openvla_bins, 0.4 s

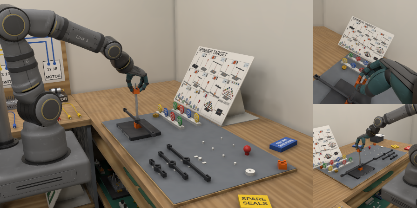R -76 -57 1257, -11 79 61, 93 -14 34, 17, tips 13 24 104, 21 53 105, 6 54 105. Base. Camera 487, -4 -96 -29

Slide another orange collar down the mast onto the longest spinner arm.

129 172 142 128 128 128 6 128 128 128 128 128 128 128 128 128 128 128 128
